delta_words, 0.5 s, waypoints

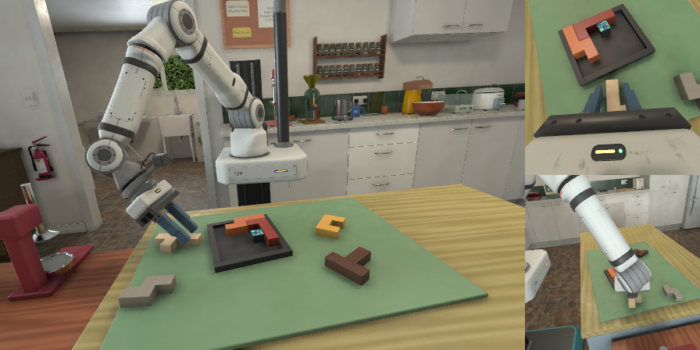R -179 274 505, 65 76 -7, -10 -1 -100, 37. Camera 312, -2 29 96, 100 5 0

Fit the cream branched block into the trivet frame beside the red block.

R right 1 down 4 tipaway 0 close 22
